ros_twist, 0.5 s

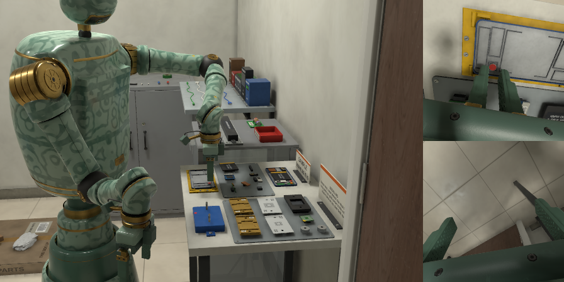R 373 -367 -9, -7 0 -100, 0 100 0, 110. L 414 123 34, 0 0 -100, -30 95 0, 15. Base. Camera 808 -1204 604, -27 91 -31, 96 28 -1

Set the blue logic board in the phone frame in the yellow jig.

right_twist: {linear: {x: 0.000, y: 0.000, z: 0.000}, angular: {x: 0.00, y: 0.00, z: 0.00}}
right_gripper: {position: 0.110}
left_twist: {linear: {x: 0.038, y: 0.076, z: 0.025}, angular: {x: 0.00, y: 0.00, z: -1.32}}
left_gripper: {position: 0.042}
cmd_vel: {linear: {x: 0.000, y: 0.000}, angular: {z: 0.000}}
